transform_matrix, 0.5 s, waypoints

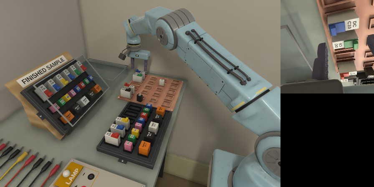R 606 -430 929, 0 0 -100, -100 -2 0, 56. Base. Camera 265 350 1351, 30 -77 -57, -93 -37 1
matrix: 0.024 -1.000 -0.001 0.606 -1.000 -0.024 0.000 -0.430 0.000 0.001 -1.000 0.929; gripper: 0.056
base: 0.000 0.000 0.000

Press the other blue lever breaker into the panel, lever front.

matrix: 0.017 -1.000 0.005 0.602 -1.000 -0.017 0.000 -0.445 0.000 -0.005 -1.000 0.892; gripper: 0.052
